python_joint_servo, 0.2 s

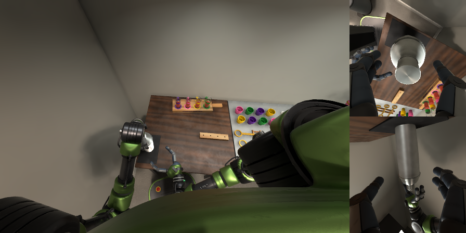R joints -96 -25 93 -84 -103 23, 288 17 117, 85 52 0, -52 85 0, 105, tips 0 -61 145, 12 60 147, -12 61 147. L joints -30 -9 135 -18 -90 -156, 392 82 207, 0 0 -100, 100 0 0, 112, tips 0 65 146, 12 -64 147, -12 -64 147. Torso joints 715. Base. Head -15 60. Camera 95 -18 884, 48 -13 -87, -27 -96 0
right.servo_j([-1.678, -0.429, 1.617, -1.473, -1.805, 0.393])
right.gripper.move(0.105)
right.move_thumb(0.000, -0.061, 0.145)
right.move_index(0.012, 0.060, 0.147)
right.move_middle(-0.012, 0.061, 0.147)
left.servo_j([-0.519, -0.161, 2.356, -0.320, -1.564, -2.726])
left.gripper.move(0.112)
left.move_thumb(0.000, 0.065, 0.146)
left.move_index(0.012, -0.064, 0.147)
left.move_middle(-0.012, -0.064, 0.147)
torso.move(0.715)
base.move(0.000, 0.000, 0.000)
head.move(-0.269, 1.047)

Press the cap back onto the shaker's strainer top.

right.servo_j([-1.678, -0.427, 1.614, -1.472, -1.804, 0.395])
right.move_index(0.012, 0.061, 0.147)
right.move_middle(-0.012, 0.060, 0.147)
left.servo_j([-0.519, -0.022, 2.471, -0.330, -1.808, -2.809])
left.gripper.move(0.111)
left.move_thumb(0.000, 0.064, 0.145)
left.move_index(0.012, -0.064, 0.146)
left.move_middle(-0.012, -0.064, 0.146)
